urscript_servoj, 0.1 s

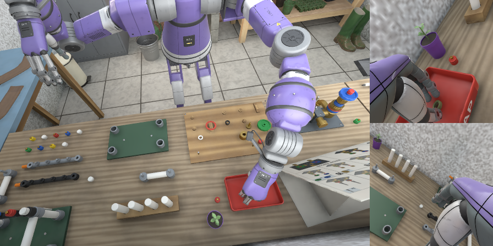R joints 4 69 77 124 91 -111 15, 295 -437 317, 0 0 -100, 100 0 0, 96, tips 15 -12 123, 21 106 124, 4 106 125, -13 107 122. L joints 106 19 -103 45 108 -38 -20, 693 87 24, 0 0 -100, -77 64 0, 18, tips 14 -29 125, 24 -62 126, 6 -63 126, -10 -41 59. Torso joints 443. Base. Camera 791 -78 663, -53 -1 -85, 14 99 -9
servoj([0.0701, 1.2118, 1.3423, 2.1665, 1.5868, -1.9303, 0.2653]) # right
rq_move(0) # right
set_thumb([0.015, -0.012, 0.123]) # right
set_index([0.021, 0.106, 0.124]) # right
set_middle([0.004, 0.106, 0.125]) # right
set_ring([-0.013, 0.107, 0.122]) # right
servoj([1.8544, 0.3243, -1.7914, 0.7920, 1.8769, -0.6619, -0.3529]) # left
rq_move(207) # left
set_thumb([0.014, -0.029, 0.125]) # left
set_index([0.024, -0.062, 0.126]) # left
set_middle([0.006, -0.063, 0.126]) # left
set_ring([-0.010, -0.041, 0.059]) # left
set_torso([0.443])
set_base([0.000, 0.000, 0.0000])

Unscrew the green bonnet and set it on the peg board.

servoj([0.0704, 1.2122, 1.3429, 2.1685, 1.5877, -1.9310, 0.2674]) # right
servoj([1.9128, 0.4156, -1.7336, 0.9008, 1.8980, -0.7610, -0.4457]) # left
rq_move(160) # left
set_thumb([0.014, -0.019, 0.125]) # left
set_index([0.023, -0.074, 0.126]) # left
set_middle([0.006, -0.073, 0.126]) # left
set_ring([-0.010, -0.040, 0.063]) # left
set_base([0.000, 0.000, 0.0001])
